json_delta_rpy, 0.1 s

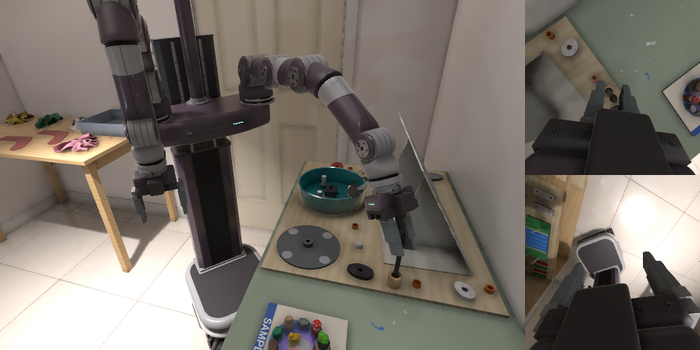R 346 -237 935, 0 0 -100, -17 -98 0, 94. L 741 185 925, 50 -1 -87, -2 -100 0, 26. Base. Camera 1044 -270 1367, -80 37 -47, 45 89 -6

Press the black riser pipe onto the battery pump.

{"left": {"position": {"x": 0.0, "y": -0.3, "z": -0.4}, "grip": 0.00}}
